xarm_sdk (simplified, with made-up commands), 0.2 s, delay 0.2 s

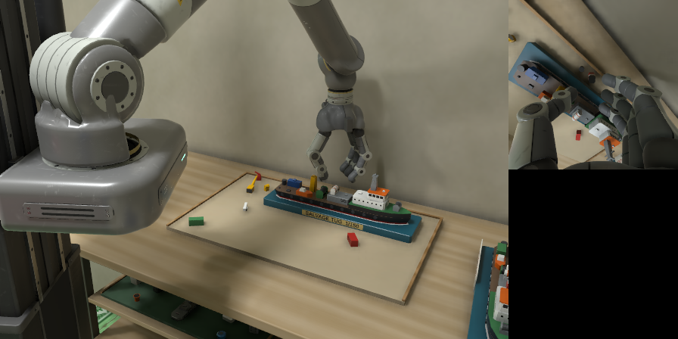R 470 489 92, 6 1 -100, 97 25 6, 42, tips 0 -41 176, 30 23 178, 0 24 178, -30 23 178. Base. Camera 332 -660 567, -6 92 -39, 100 7 1
arm.set_servo_cartesian([470.1, 488.6, 91.7, 176.4, 0.2, 104.6])
arm.set_gripper_position(233)
arm.move_thumb(0.0, -40.6, 176.4)
arm.move_index(30.3, 23.2, 178.3)
arm.move_middle(0.0, 24.4, 178.2)
arm.move_ring(-30.3, 23.0, 178.2)
base.move(0.0, 0.0, 0.0)

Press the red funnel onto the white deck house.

arm.set_servo_cartesian([470.4, 489.3, 81.6, 176.2, 0.1, 104.7])
arm.set_gripper_position(115)
arm.move_thumb(0.0, -25.2, 175.4)
arm.move_index(30.3, 19.3, 177.8)
arm.move_middle(0.0, 19.5, 177.8)
arm.move_ring(-30.3, 19.1, 177.7)
base.move(0.2, 0.0, 0.0)
